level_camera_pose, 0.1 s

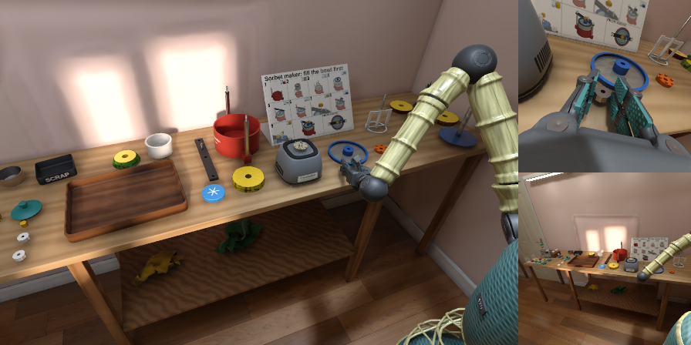R 361 776 962, -8 34 94, 100 0 8, 29. Base. Camera 816, 1 65 76, 100 -2 0
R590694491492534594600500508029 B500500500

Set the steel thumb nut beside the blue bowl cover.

R590695490492528596600500508016
